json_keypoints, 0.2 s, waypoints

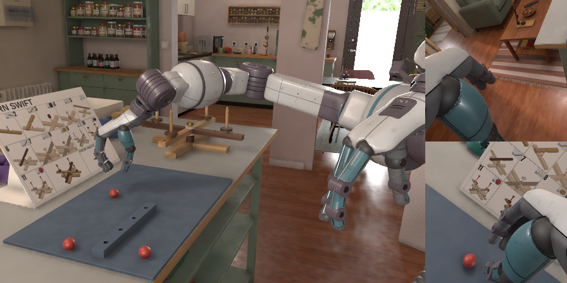R 806 -542 949, 0 -1 -100, 77 -63 0, 30, tips 22 33 153, 34 83 155, 9 83 155. L 585 138 1089, 0 0 -100, -100 0 0, 119, tips 21 14 152, 30 -130 154, 6 -130 154. Base. Camera 1025 494 1331, -43 -86 -28, -90 44 3
{"right": {"points": [806.0, -541.1, 1069.4, 786.5, -526.5, 949.2, 825.2, -558.1, 949.5], "thumb": [21.6, 32.7, 152.8], "index": [33.7, 83.0, 154.9], "middle": [9.0, 83.4, 155.0]}, "left": {"points": [585.1, 138.1, 1209.3, 515.6, 138.2, 1089.3, 654.6, 138.3, 1089.3], "thumb": [21.5, 13.6, 151.9], "index": [29.9, -129.6, 153.6], "middle": [5.8, -130.1, 154.5]}, "base": [0.0, 0.0, 0.000]}

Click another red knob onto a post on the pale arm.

{"right": {"points": [814.9, -525.1, 1036.9, 795.7, -510.0, 916.8, 834.6, -541.6, 917.1], "thumb": [21.6, 31.7, 153.1], "index": [33.6, 83.0, 155.2], "middle": [8.9, 83.3, 155.0]}, "left": {"points": [585.2, 138.0, 1209.3, 515.6, 138.0, 1089.3, 654.6, 138.0, 1089.2]}, "base": [0.3, 0.1, -0.001]}
